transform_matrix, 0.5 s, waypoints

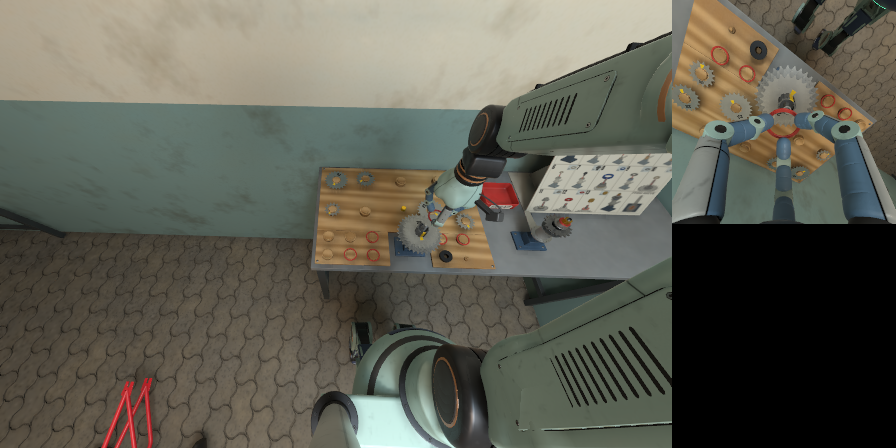R 333 -37 1013, -1 0 -100, -9 100 0, 28, tips 0 -22 146, 20 11 146, -19 10 146. Base. Camera 36 212 1508, 46 2 -89, 4 -100 0
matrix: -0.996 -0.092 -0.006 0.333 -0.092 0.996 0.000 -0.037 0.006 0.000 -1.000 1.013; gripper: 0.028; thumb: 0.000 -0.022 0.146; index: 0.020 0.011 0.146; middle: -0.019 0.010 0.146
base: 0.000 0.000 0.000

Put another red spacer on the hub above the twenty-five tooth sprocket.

matrix: -0.995 -0.101 -0.006 0.336 -0.101 0.995 0.000 -0.028 0.006 0.000 -1.000 0.957; gripper: 0.013; thumb: 0.000 -0.019 0.145; index: 0.014 0.008 0.143; middle: -0.013 0.008 0.144
